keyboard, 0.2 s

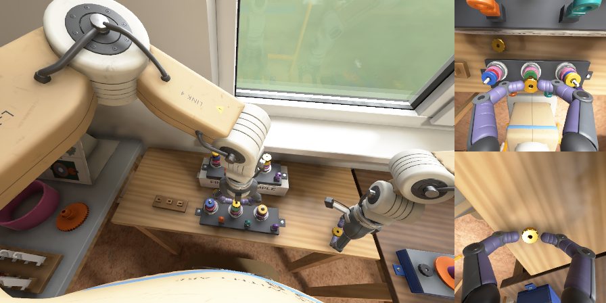R 326 580 141, 0 100 -1, 61 0 79, 33, tips 0 -25 130, 0 24 130. L 25 513 205, -1 100 1, 100 1 -7, 18, tips 0 18 129, 0 -17 130. Base. Camera 584, 0 79 61, 100 0 0

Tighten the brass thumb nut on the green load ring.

L> e23 x15 thumb 0 1 1
